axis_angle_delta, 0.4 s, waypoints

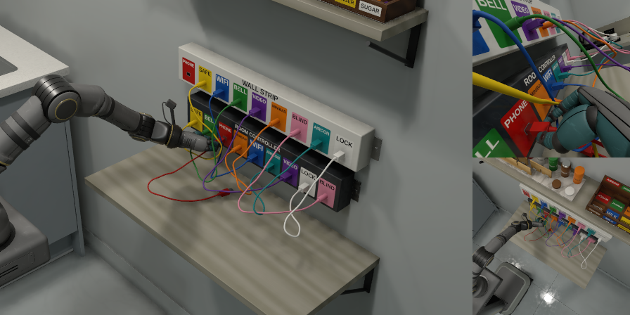R 697 -123 138, 91 -1 -42, -2 -100 -3, 5, tips 11 26 104, 13 49 106, 6 38 52. Base. Camera -403 -1266 1139, 60 58 -55, 71 -70 3

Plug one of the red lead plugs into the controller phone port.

position: 0.5 0.2 0.0; rotation: -0.13 -0.99 0.09 11.3; gripper: 0.0; thumb: 0.3 1.2 -0.3; index: 0.2 -1.3 -0.5; middle: 0.0 -0.1 0.1
base: 0.0 0.0 0.0
